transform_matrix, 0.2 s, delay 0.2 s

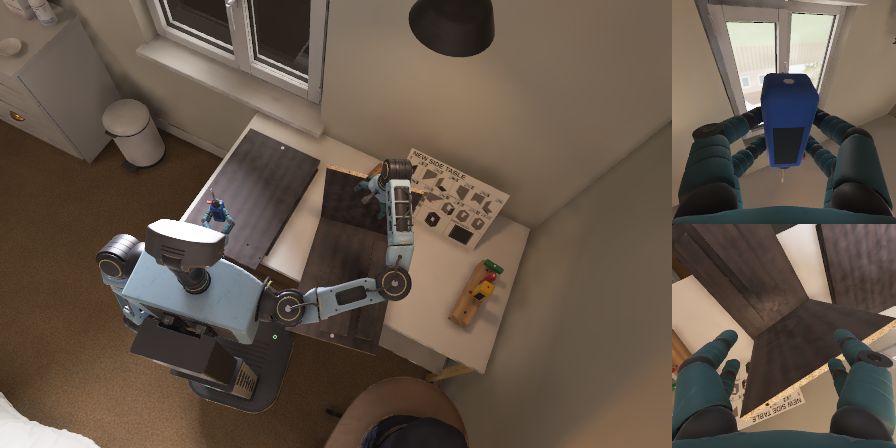R 500 -374 1210, 6 16 -99, 53 83 16, 100, tips 19 -56 131, 19 60 131, -19 60 131, -19 -60 131. L 409 155 952, 93 25 26, -26 97 -2, 34, tips 19 27 131, 19 -23 129, -19 -24 129, -19 27 132. Base. Camera -172 -333 2448, 41 4 -91, 27 -96 8
right matrix: -0.844 0.533 0.060 0.500 0.536 0.830 0.157 -0.374 0.033 0.165 -0.986 1.210; gripper: 0.100; thumb: 0.019 -0.056 0.131; index: 0.019 0.060 0.131; middle: -0.019 0.060 0.131; ring: -0.019 -0.060 0.131
left matrix: 0.254 -0.257 0.932 0.409 0.050 0.966 0.253 0.155 -0.966 -0.018 0.258 0.952; gripper: 0.034; thumb: 0.019 0.027 0.131; index: 0.019 -0.023 0.129; middle: -0.019 -0.024 0.129; ring: -0.019 0.027 0.132
base: 0.000 0.000 0.000

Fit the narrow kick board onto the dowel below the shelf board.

right matrix: -0.608 0.791 0.068 0.456 0.782 0.582 0.223 -0.416 0.137 0.189 -0.972 1.176; gripper: 0.082; thumb: 0.019 -0.049 0.131; index: 0.019 0.048 0.132; middle: -0.019 0.048 0.132; ring: -0.019 -0.048 0.132
left matrix: 0.254 -0.258 0.932 0.409 0.049 0.966 0.254 0.155 -0.966 -0.018 0.258 0.952; gripper: 0.019; thumb: 0.018 -0.014 0.110; index: 0.018 0.028 0.083; middle: -0.020 0.027 0.084; ring: -0.020 -0.029 0.092
